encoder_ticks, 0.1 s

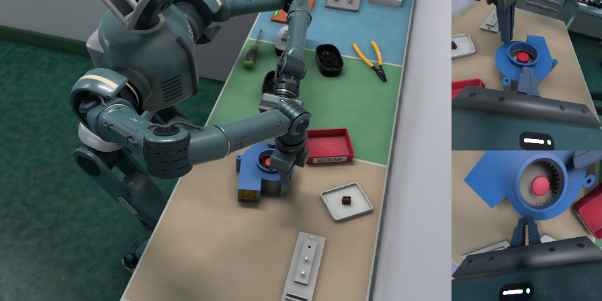R joints 116 27 -116 98 -68 75 65, 462 -107 70, 0 0 -100, 5 100 0, 8. L joints 80 50 -93 123 -81 23 -23, 388 -14 70, 12 -89 -45, -99 -13 -1, 0. Torso joints 257. Base. Camera 685 -856 1062, -30 58 -76, 90 44 -2
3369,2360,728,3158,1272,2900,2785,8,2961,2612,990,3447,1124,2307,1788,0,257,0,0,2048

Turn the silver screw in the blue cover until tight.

3394,2348,695,3157,1296,2880,3066,5,2962,2610,986,3444,1120,2312,1792,0,256,0,0,2048
